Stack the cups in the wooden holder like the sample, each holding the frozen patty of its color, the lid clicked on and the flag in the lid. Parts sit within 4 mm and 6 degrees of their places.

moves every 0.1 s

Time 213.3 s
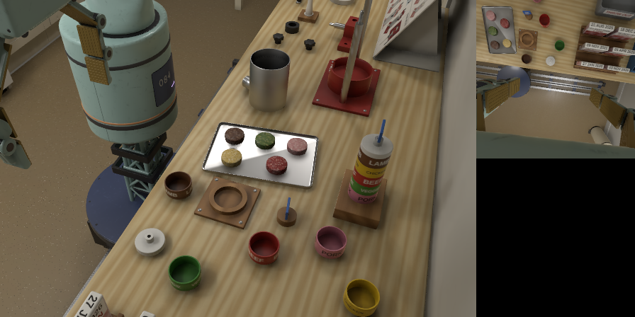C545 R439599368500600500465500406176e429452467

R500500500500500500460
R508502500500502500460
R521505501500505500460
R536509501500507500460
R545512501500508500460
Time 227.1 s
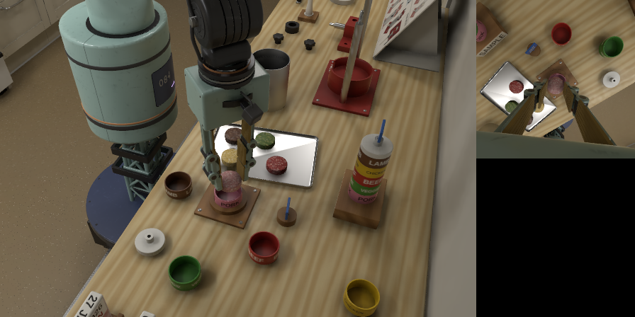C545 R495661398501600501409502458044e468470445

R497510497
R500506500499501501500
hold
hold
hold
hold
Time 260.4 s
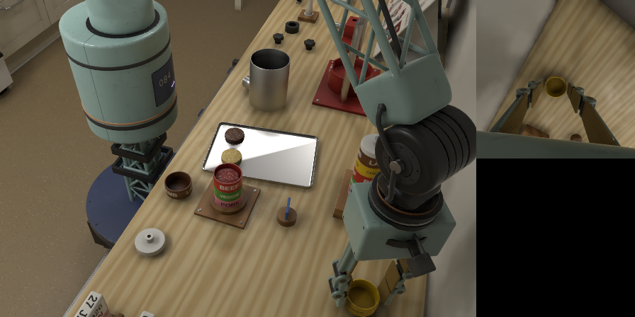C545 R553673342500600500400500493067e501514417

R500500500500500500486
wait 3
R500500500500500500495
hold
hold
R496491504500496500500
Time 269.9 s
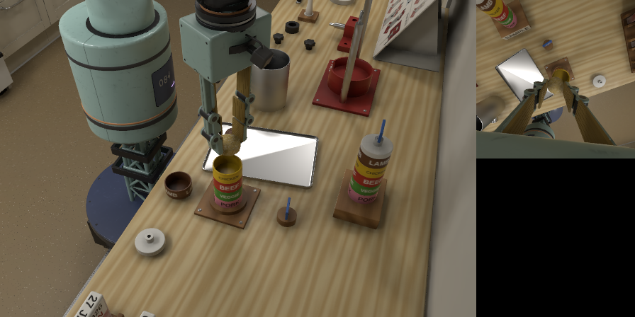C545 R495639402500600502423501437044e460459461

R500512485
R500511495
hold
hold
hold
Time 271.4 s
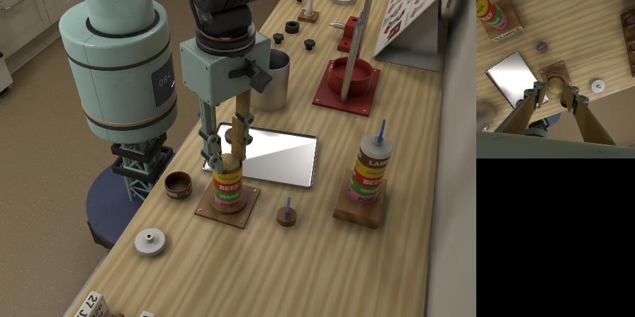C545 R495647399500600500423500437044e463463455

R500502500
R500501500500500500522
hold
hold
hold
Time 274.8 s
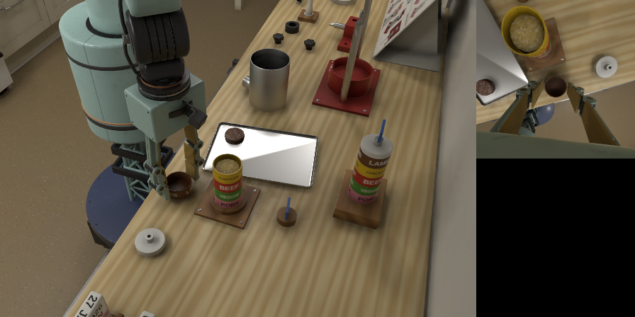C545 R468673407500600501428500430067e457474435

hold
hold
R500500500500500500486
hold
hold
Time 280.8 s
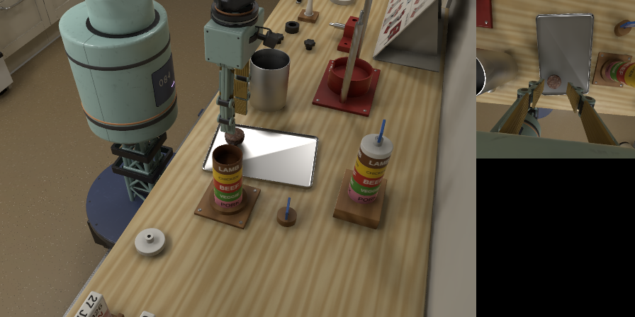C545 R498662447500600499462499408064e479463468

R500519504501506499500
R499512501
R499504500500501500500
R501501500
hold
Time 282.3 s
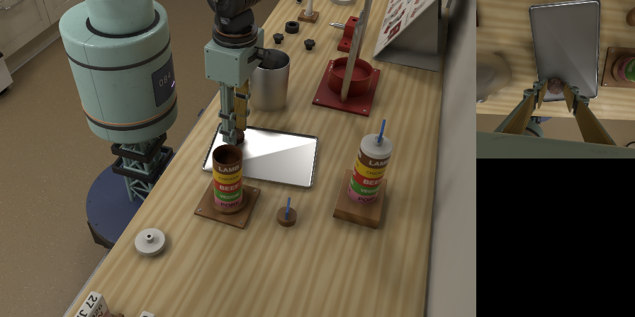C545 R498673448500600500457500410045e489471458

hold
hold
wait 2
R500489499500503500500
R499476496500505500500
R498465488500507500500
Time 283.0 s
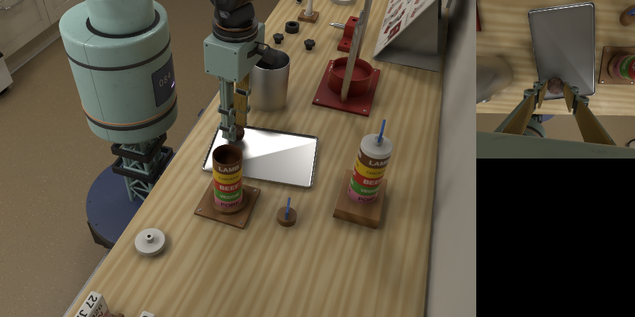C545 R498668447500600500453500412044e484467462

R499460478500508500500
R499458470501508500500
R498459464500508500500
R498463459500508501500
R498465457499508501500
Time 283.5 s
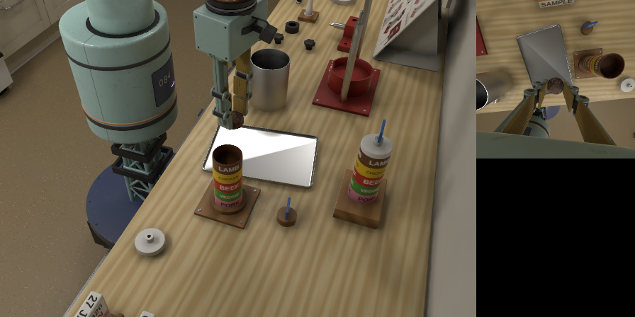C545 R497646431501600501441501420044e465456471

R497468454499509501500
R497472453498509501500
R497477451498508501500
R497483451498508501500
R498497459499508501500
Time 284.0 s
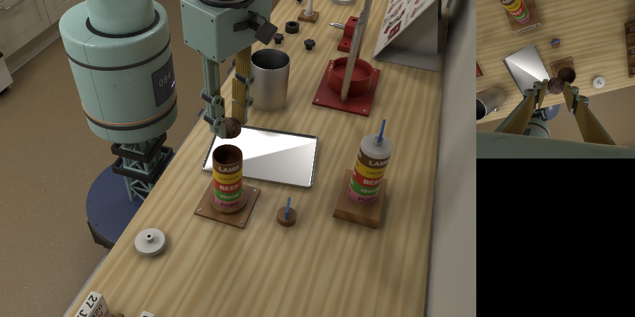C545 R495632406500600501429501430044e457455468

R499510471498508501500
R500515485498506500500
R499511495498503500500
R499506500
R500503500499501500500
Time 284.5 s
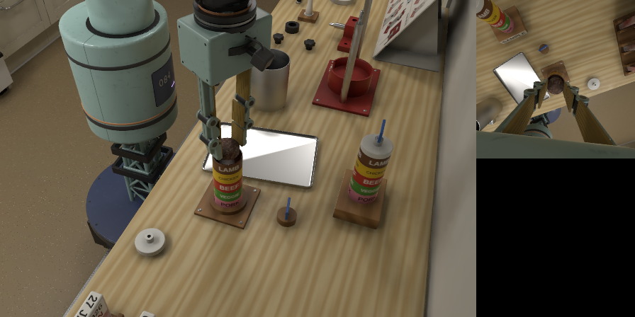C545 R495637398500600501423500436044e459459461

hold
hold
hold
R500502500
R501505500
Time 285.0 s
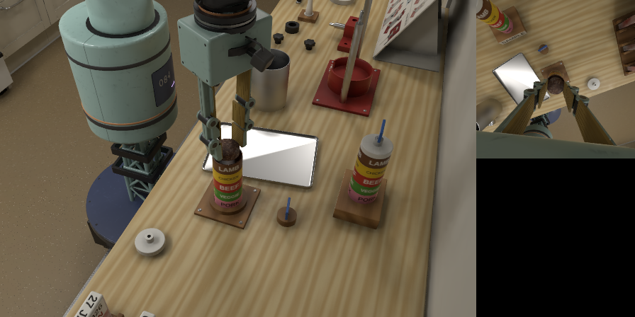C545 R495637398500600500422500437044e460459461

R501506500
R500505500
R500505500
R500505500
R500503500
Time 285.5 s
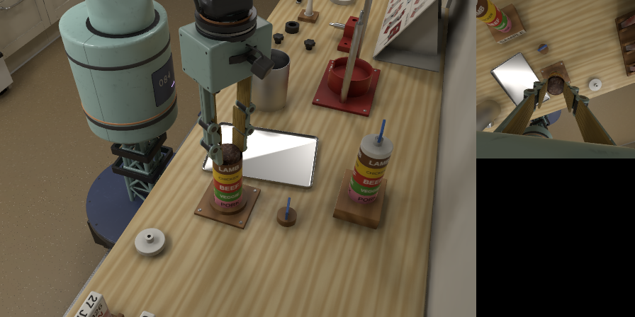C545 R495640398500600500422500437044e461460459

R499500500500500500522
R500500500
hold
hold
hold
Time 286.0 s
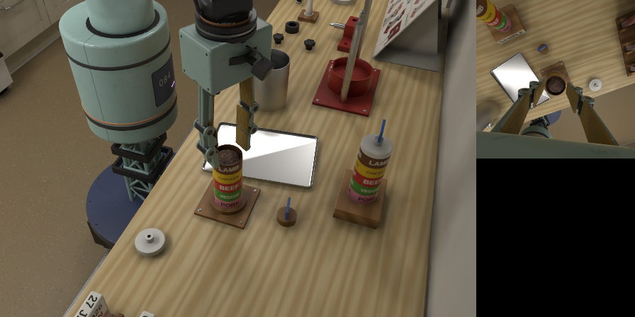C545 R495641398500600500422500437067e461460459

hold
hold
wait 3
R496491498500501500467
R491484494500503500500
R480485486500504500500
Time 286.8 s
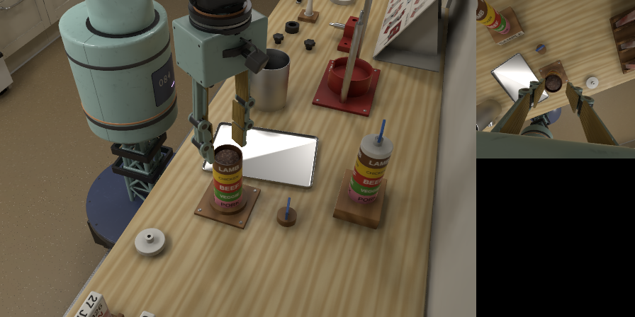C545 R492636397500600500421500439053e459459461

R470494478500505500500
R463503473500505500500
R461509473500505500500
R463517473500505501500
R464521474499505502500
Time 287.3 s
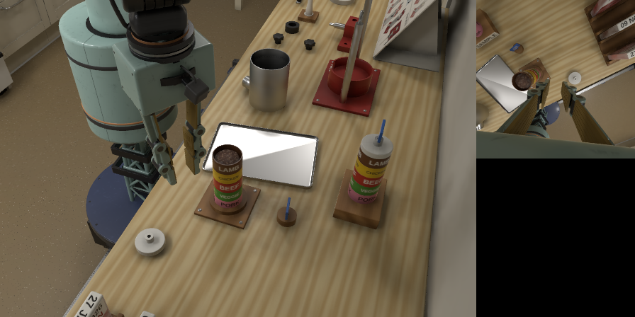C545 R474639384501600501416502446033e449461452

R467525476498505502500
R469529478499505501500
R473535482499505501500
R479539485499505502500
R487536491498505502500
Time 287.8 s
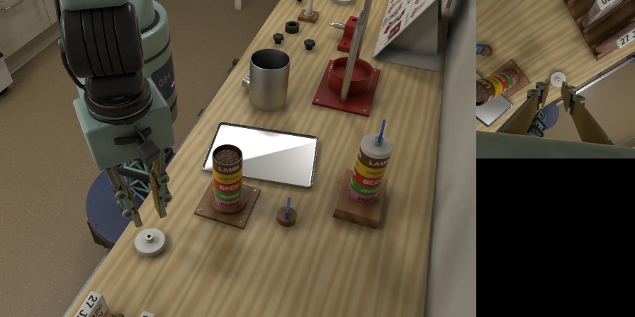C545 R458658373501600502411502455033e444472434

R494530495498504501500
R498520499498503501500
R500512500
R500505501499501501500
hold
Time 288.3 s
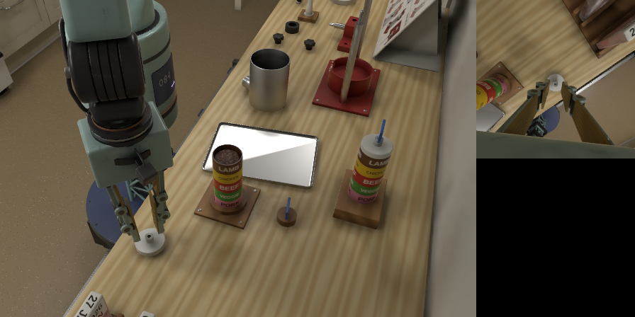C545 R457666372500600500409500459033e445477427

hold
R500507500
R500515500
R500516500
R500511500500500500492
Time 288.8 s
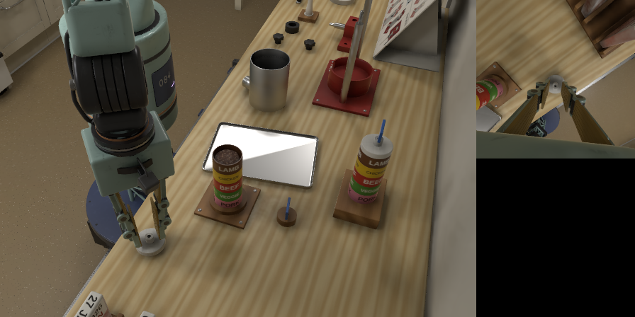C545 R457671372500600500409500459033e446480424

R500507500
R500505500
hold
hold
hold
R500500500500500500483
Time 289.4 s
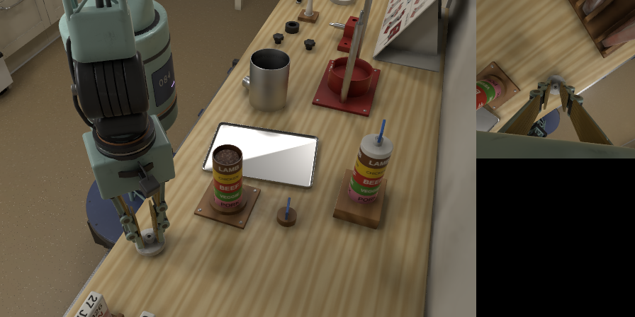C545 R457672372500600500409500459025e446481422

hold
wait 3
R500500500500500500493
hold
hold
R501489500500502500500
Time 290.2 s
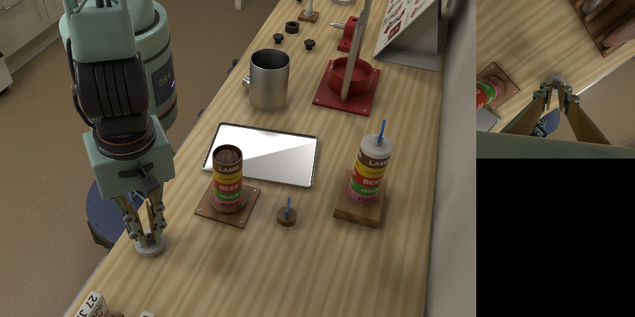C545 R457672372500600500409500459014e446481422

R502476501500504500500
R507463506500505500500
R513457510500506500500
R520455514501507500500
R525457517501507500500
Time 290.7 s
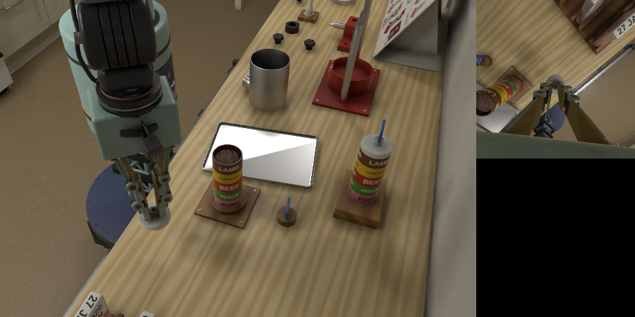C545 R463653376500600499405499469014e446469438

R530461521501506500500
R533463524502506499500
R535466525502506499500
R537471527502506499500
R540477529502507499500
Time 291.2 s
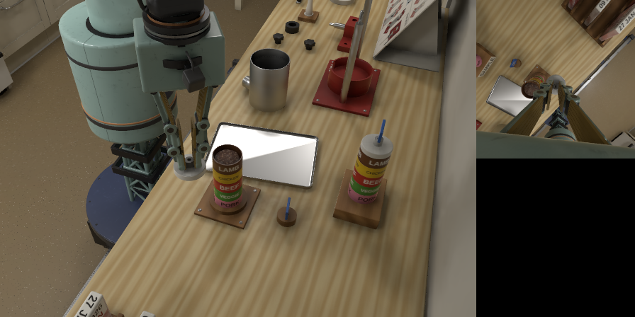C545 R480634388499600499402499480014e452458459

R540485528502507499500
R532499523502506499500
R522512516502506498500
R511516508501505498500
R503513503
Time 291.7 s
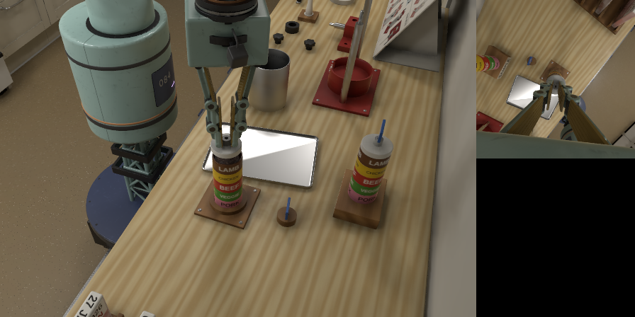C545 R495633399499600499400499492014e459457464

hold
R500502499
hold
hold
hold
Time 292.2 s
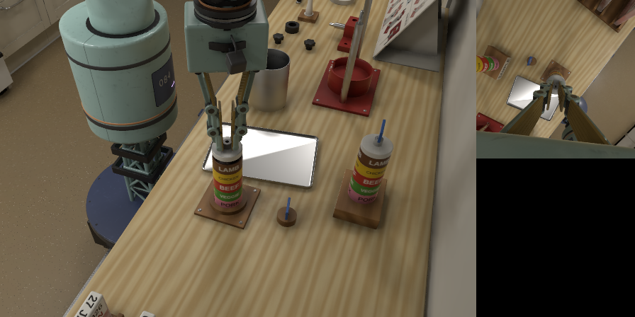C545 R495635399500600500400500492014e459458463

hold
R500501500
R500503500
R500505500
R500505500
R500504500
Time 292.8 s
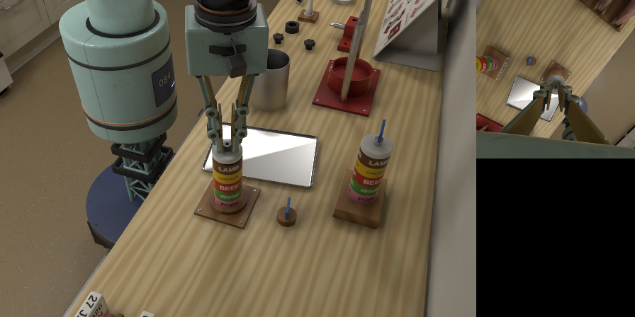C545 R495637399500600500400500492014e460459462

hold
hold
hold
R500501500
R500503500
R500505500
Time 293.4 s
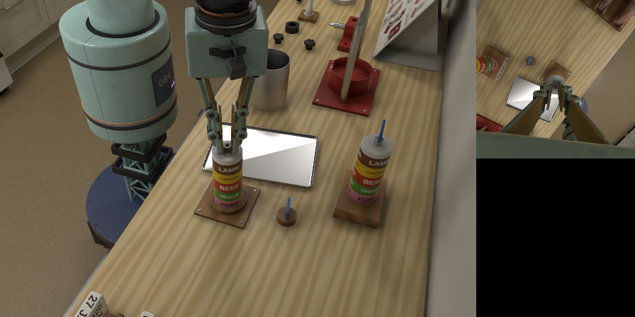C545 R495638399500600500400500492014e460459461

R500508500
R500509500
R500511500
R500512500
R500513500
hold
R500513501501500500500
hold
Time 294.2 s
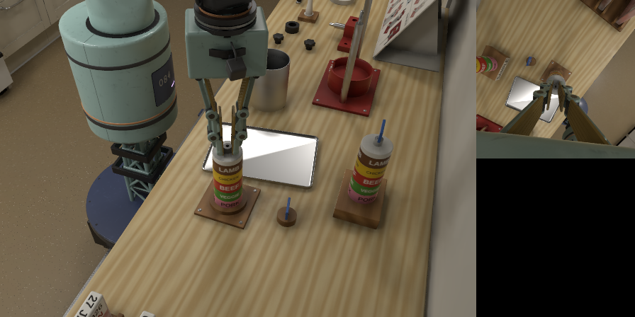C545 R495638399500600499400500492014e460459461

hold
R500507500
R500502500501500500511
R500501500
hold
R500500500
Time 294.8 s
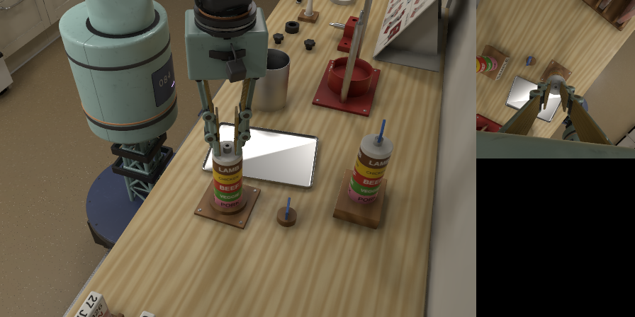C545 R495638399500600500400500492026e460459461

R500498500
R500489500500502500500
R502480499500504500500
R514478495500505500500
R528485490500506500500
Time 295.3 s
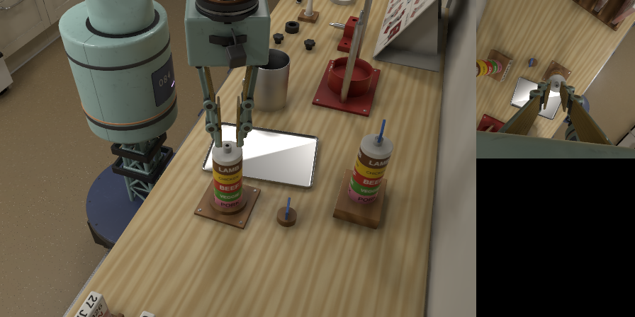C545 R497631398501600500400501497026e459457465

R537504487500506501500
R539522486500506500500
R538534486500506499500
R534537488500507499500
R530540490499506499500
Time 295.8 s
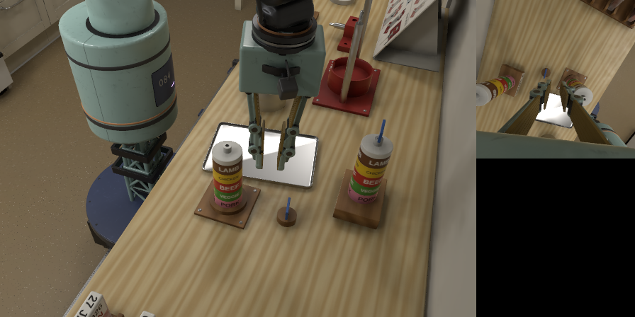C545 R514640391499600501400499508026e474468453

R526542491499506498500
R517538494499506498500
R510531496498506498500
R505521498498504498500
R501512500499503498500
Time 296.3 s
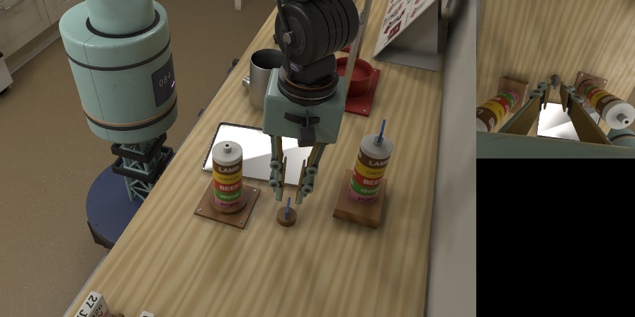C545 R525660388499600500402499520026e485479443

hold
hold
R500500500
hold
hold
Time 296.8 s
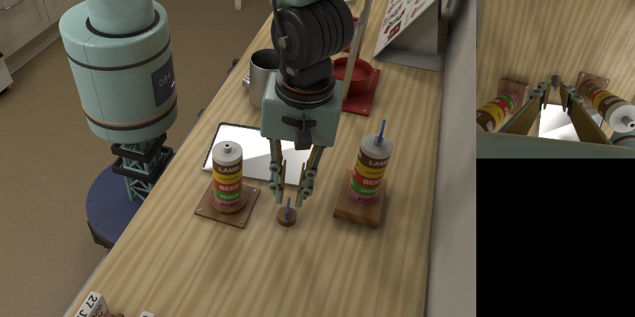C545 R525661388500600500402500521026e485479442

hold
R500510500500499500500
R500518500
R500520500500499501500
R500514500500499500488
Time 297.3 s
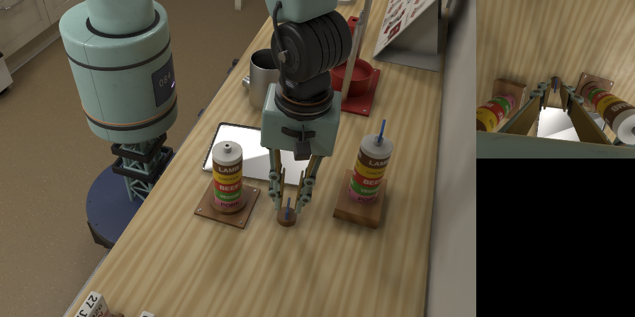C545 R525667388500600500402500520026e487483439

R500509500
R500506500
hold
hold
hold
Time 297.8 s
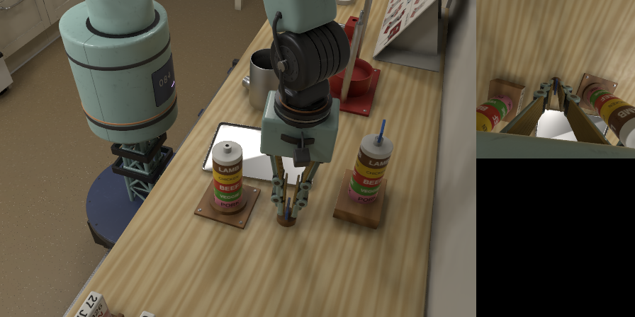C545 R525670388500600500402500520014e488485437

R500500500500500500486
hold
hold
hold
hold
hold
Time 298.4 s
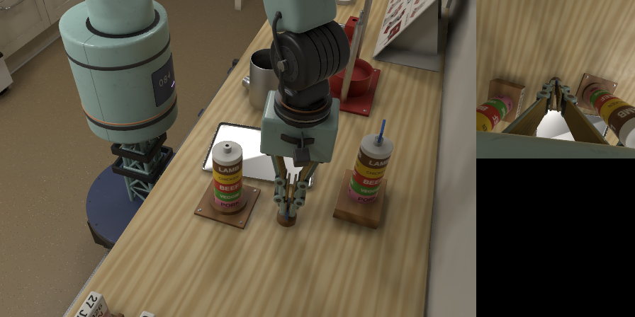C545 R525670388500600500402500520003e488485437

R500490500500501500500
R499479500500502500500
R497467501500502500500
R494462502500503500500
R488458504500503501500
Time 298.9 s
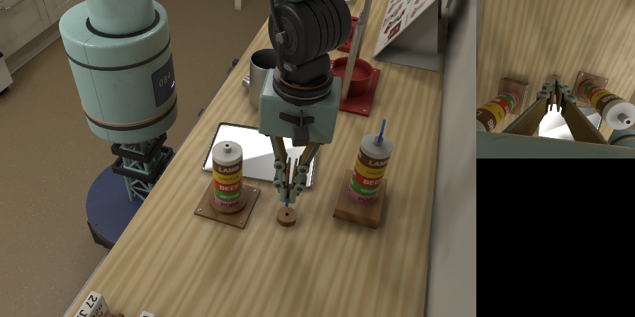C545 R524657388501600500403501523003e483477444

R484457506500503501500
R479460508501503501500
R475461509502503501500
R472464510501503501500
R469467511501504501500
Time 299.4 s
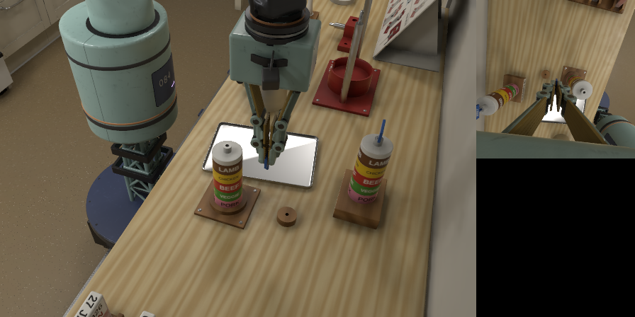C545 R512635392501600499404501529003e468462459

R467471512501504501500
R465475512501503501500
R470486511502503502500
R477498508501503502500
R488507504501502502500
